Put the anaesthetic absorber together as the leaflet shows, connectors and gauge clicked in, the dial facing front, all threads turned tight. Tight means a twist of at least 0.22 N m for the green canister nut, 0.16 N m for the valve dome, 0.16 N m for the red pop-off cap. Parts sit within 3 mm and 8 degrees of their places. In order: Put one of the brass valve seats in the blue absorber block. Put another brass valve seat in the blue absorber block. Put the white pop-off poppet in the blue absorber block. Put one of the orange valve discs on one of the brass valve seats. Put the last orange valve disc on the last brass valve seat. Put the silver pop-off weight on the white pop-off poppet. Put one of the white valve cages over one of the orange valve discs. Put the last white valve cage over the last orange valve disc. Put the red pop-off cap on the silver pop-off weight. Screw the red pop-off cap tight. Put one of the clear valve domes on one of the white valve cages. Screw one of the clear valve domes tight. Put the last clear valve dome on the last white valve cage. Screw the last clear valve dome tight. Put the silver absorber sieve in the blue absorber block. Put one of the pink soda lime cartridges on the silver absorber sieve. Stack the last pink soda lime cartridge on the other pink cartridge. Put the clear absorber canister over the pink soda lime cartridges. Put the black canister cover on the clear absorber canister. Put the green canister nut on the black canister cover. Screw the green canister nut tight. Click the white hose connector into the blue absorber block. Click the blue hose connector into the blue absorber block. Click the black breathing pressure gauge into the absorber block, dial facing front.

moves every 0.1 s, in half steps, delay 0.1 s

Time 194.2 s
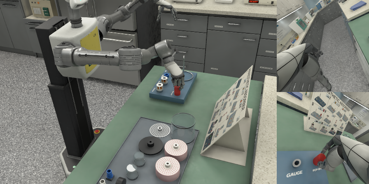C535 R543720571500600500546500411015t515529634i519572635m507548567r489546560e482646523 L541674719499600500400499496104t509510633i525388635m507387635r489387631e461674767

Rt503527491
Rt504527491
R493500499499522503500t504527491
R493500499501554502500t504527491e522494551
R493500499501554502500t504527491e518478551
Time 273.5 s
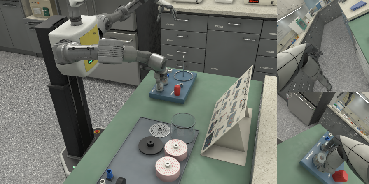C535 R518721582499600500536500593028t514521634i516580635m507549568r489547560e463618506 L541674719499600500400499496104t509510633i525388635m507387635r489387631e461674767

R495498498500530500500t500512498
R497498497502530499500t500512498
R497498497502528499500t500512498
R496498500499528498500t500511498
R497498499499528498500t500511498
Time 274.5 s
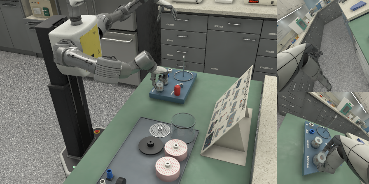C535 R518721582499600501593500536028t514521634i516581635m507549568r489547560e461647494 L541674719499600500400499496104t509510633i525388635m507387635r489387631e461674767

R498498501498598501500t500511498e560524564
R497498499498600501500t500511498
R497498499496600502500t500511498e565512581
R497498499496592502500t500511498
R497498499496558500500t500512498
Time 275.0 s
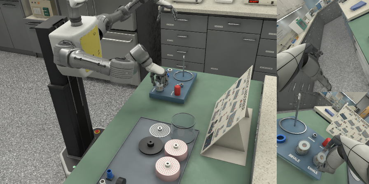C535 R518721582500600502585501447029t514520634i516580635m507549568r489547560e476652511 L541674719499600500400499496104t509510633i525388635m507387635r489387631e461673767

Rt500512498
Rt500512498
Rt500512498
Rt499509499i501492499
Rt500503500i501497500
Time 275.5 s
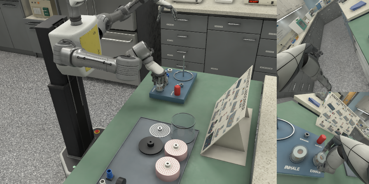C535 R518721582501600500575500434028t514520634i516580635m507549568r489547560e478653514 L541674719499600500400499496104t509510633i525388635m507387635r489387631e461673767

R497498499501498502500t500499500i500501500
R497498499501496502500
R497498499500490500500t500499500i500501500
R497498499500456500500t500499500
R497498499500422500500i500501500e460484441
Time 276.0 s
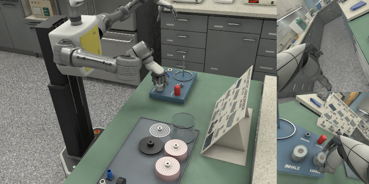C535 R518721582500600500581500441032t513518634i516582635m507549568r489547560e476652511 L541674719499600500400499496104t509510633i525388635m507387635r489387631e461674767

R494498496500406500500m500500501
R494498496502402499500i500501500m500499505r500498505e439486428
R497498497504402498500m500499506
R497498497504402498500m500499506r500499506e445472447
R498498496504402498500m500499506r500499505
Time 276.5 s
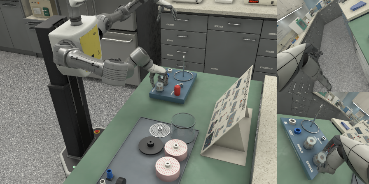C535 R518721582499600499597501525032t513518634i516583635m507548573r489545565e461646494 L541674719500600500400500496104t509510633i525388635m507387635r489387631e461674767

R497498497503408501500r500499504
R498496496504434500500m500500503r500499503
R501494497504462498500m500500502r500499502e502448514
R499496498502476499500
R497498499501478502500
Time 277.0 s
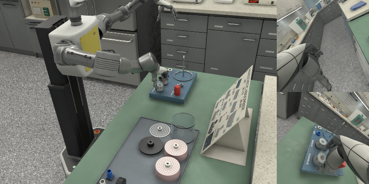C535 R518721582500600500564500577032t513518634i516583635m507547579r489544570e459632496 L541674719499600500400499496104t509510633i525388635m507387635r489387631e461674767

R496500500501476502500m500500501r500500501
R497500499500476500500
R497498499500478500500e518434551
R499498498500478500500e521434560
R501498497499474498500e512494517
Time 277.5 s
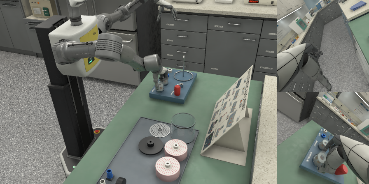C535 R518721582500600500545500589032t513518634i516583635m507547580r489543571e463616507 L541674719499600500400499496104t509510633i525388635m507387635r489387631e461674767

R496498502497464499500
R493500499499456503500
R496498495501454502500e508584473
R497498497500446500500
R496498502498426501500
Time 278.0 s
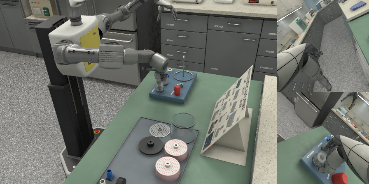C535 R518721582500600500509500600032t513517634i516584635m507547580r489543571e464635499 L541674718499600500400499496104t509510633i525388635m507387635r489387631e461674767

R496498500498410501500e546572537
R497498499501404502500
R497500499499402503500e557542571
R497500497498402501500e556522580
R497498499498418501500
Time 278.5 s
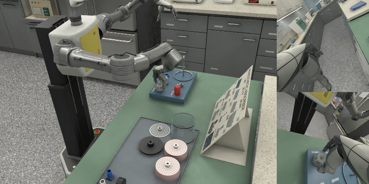C535 R518721582500600501430499571032t513517634i516583635m507547580r489543571e477648513 L541674719499600500400499496104t509510633i525388635m507387635r489387631e461674767

R497498499496456502500
R498500496496486500500
R498500494497498499500
hold
Rt500502500i500497500
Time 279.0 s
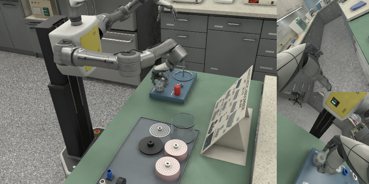C535 R518721582500600500412500548032t513517634i516583635m507547580r489543571e480649518 L541674719500600500400499496104t509510633i525388635m507387635r489387631e461674767

Rt501504500i500495500
Rt501504500i500495500
Rt501504500i500501500
Rt500501500i500498500
Rt500505499i501493499m500500499r500500499
Rt500509499i501488498m500500496r500500497
Rt500510499i501487498
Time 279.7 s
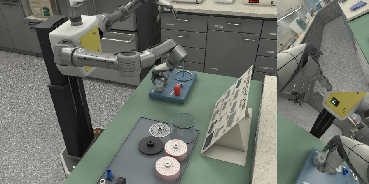C535 R518721582500600500413500548027t514521634i516581635m507547579r489544571e480649518 L541674719499600500400499496104t509510633i525388635m507387635r489387631e461674767

R497498499500516500500t500511499i501487498m500500497r500500497
R497498499500554500500t500511498m500500497r500500497e478490464
R498498496500584500500t500511498m500500497r500500497
R498498496502596499500t500511498m500500497r500500497e455478435
R497498497502600499500t500510498m500500497r500501497
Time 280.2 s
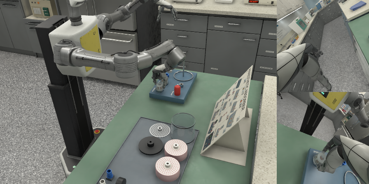C535 R518721582499600499443501582026t514521634i516580635m507547574r489544566e472646507 L541674719499600500400499496104t509510633i525388635m507387635r489387631e461674767

R497498497502598499500t500510498m500500497r500501497e449450448
R497498497502590499500t500511498m500500497r500501497
R497498499502568499500t500511498m500500497
R497498499501552497500t500510498m500501498r500501498e485434506
R497498499501546497500t500511498m500501498e495416528
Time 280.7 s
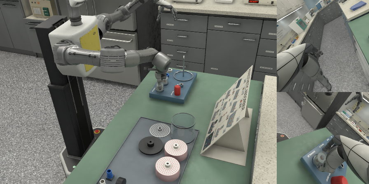C535 R518721582499600499518501598027t514521634i516580635m507547569r489545562e463629501 L541674719499600500400499496104t509510633i525388635m507387635r489387631e461674767

R499498498501542497500t500511498m500501499r500502499
R497498497500536500500t500511498e502442534
R493498499500528500500t500511498
R495498498502526499500t500511498
R496498495502526499500t501512498
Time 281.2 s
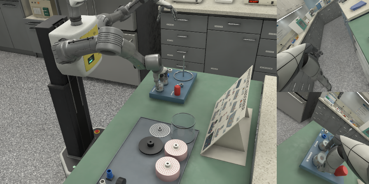C535 R518721582499600499549501587028t514520634i516579635m507548568r489547560e461622501 L541674719499600499400499496104t509510633i525388635m507387635r489387631e461674767

R497498497502526499500t500512498
R497498499499526498500t500510499
R497498499499526498500t500510499
R497498499500530500500t500511499
R497500497500556500500t500511498
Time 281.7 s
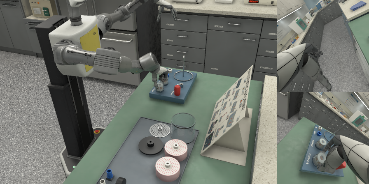C535 R518721582500600500569500572027t514521634i516580635m507548568r489547560e459636494 L541674719499600499400499496104t509510633i525388635m507387635r489387631e461674767

R497500497500584500500t500511498e513570499
R497498497500598500500t500511498
R497498499499600498500t500510498
R497498499497600499500t500510498e560524559
R497498499498600501500t500510498
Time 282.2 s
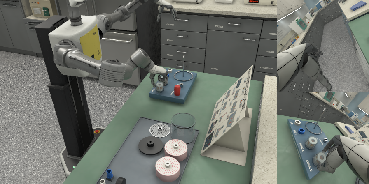C535 R518721582500600502600500500027t514521634i516580636m507548568r489547560e467650500 L541674719499600500400499496104t509510633i525388635m507387635r489387631e461674767

R497500499496598502500t500511498e564514584
R497498499496592502500t500511498
R496498500496558502500t500512498
R496498500496520502500t500512498
Rt500511498i502488498
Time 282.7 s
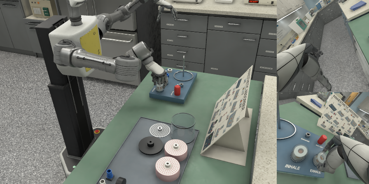C535 R518721582501600501575500434027t514521634i516580635m507548568r489547560e478653514 L541674719499600500400499496104t509510633i525388635m507387635r489387631e461674767

Rt500511498
Rt500511498
Rt499511498
Rt500506499i501494499
R497498499500498500500t500499500i500499500
